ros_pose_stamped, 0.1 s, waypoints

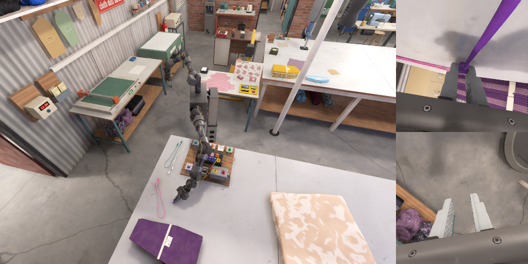R 437 -500 1081, 1 1 -100, -71 71 0, 27. L 247 968 898, 66 46 -59, -57 82 0, 13. Base. Camera 43 1503 2391, 1 -66 -75, -100 0 -1
right_pose: {position: {x: 0.4370, y: -0.5003, z: 1.0812}, orientation: {x: -0.381, y: 0.924, z: 0.002, w: 0.005}}
right_gripper: {position: 0.0267}
left_pose: {position: {x: 0.2470, y: 0.9681, z: 0.8982}, orientation: {x: -0.268, y: 0.849, z: 0.137, w: 0.434}}
left_gripper: {position: 0.0127}
base: {forward: 0.0000, left: 0.0000, turn_left: 0.000}

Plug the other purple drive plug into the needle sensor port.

right_pose: {position: {x: 0.4373, y: -0.5002, z: 1.0810}, orientation: {x: -0.379, y: 0.925, z: 0.006, w: 0.003}}
left_pose: {position: {x: 0.2444, y: 0.9602, z: 0.9801}, orientation: {x: -0.248, y: 0.870, z: 0.117, w: 0.409}}
left_gripper: {position: 0.0000}
base: {forward: 0.0000, left: 0.0000, turn_left: 0.001}
